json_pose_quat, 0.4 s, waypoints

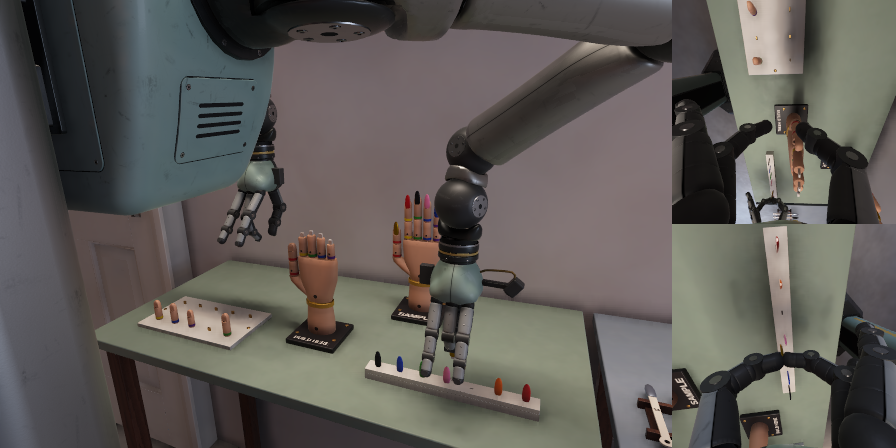R 367 -288 87, -8 0 -100, -100 1 8, 0, tips 0 -9 129, 23 85 142, 0 6 130, -23 84 143. L 435 108 227, -4 1 -100, 99 -11 -4, 27, tips 0 23 144, 23 -95 135, 0 -21 146, -23 -95 135. Base. Camera -251 -393 473, 86 43 -27, 43 -90 -5
{"right": {"position": [0.367, -0.288, 0.087], "rotation": [0.025, 0.703, -0.710, -0.029], "gripper": 0.000, "thumb": [0.000, -0.009, 0.129], "index": [0.023, 0.085, 0.142], "middle": [0.000, 0.006, 0.130], "ring": [-0.023, 0.084, 0.143]}, "left": {"position": [0.435, 0.108, 0.227], "rotation": [0.016, -0.746, -0.666, 0.011], "gripper": 0.027, "thumb": [0.000, 0.023, 0.144], "index": [0.023, -0.095, 0.135], "middle": [0.000, -0.021, 0.146], "ring": [-0.023, -0.095, 0.135]}, "base": [0.000, 0.000, 0.000]}

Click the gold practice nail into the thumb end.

{"right": {"position": [0.385, -0.213, 0.147], "rotation": [0.027, 0.704, -0.709, -0.029], "thumb": [0.000, 0.005, 0.119], "index": [0.023, 0.080, 0.144], "middle": [0.000, -0.017, 0.113], "ring": [-0.023, 0.089, 0.140]}, "left": {"position": [0.401, 0.192, 0.181], "rotation": [0.010, -0.729, -0.684, 0.006], "gripper": 0.018, "thumb": [0.000, 0.022, 0.145], "index": [0.023, -0.103, 0.129], "middle": [0.000, -0.021, 0.147], "ring": [-0.023, -0.102, 0.129]}}
